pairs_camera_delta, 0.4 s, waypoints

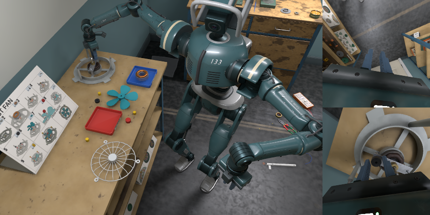R -417 -322 1617, 1 66 75, 54 63 -56, 34. L 253 283 966, 2 66 75, 59 60 -54, 20. Base. Camera 1065, -2 -66 -75

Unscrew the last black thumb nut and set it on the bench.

R: position x=+0 y=+0 z=+0 rotation rx=-0.1 ry=-0.1 rz=-0.3 grip=-34 | L: position x=+0 y=+0 z=+0 | base forward=+0 left=+0 turn_left=+0.0
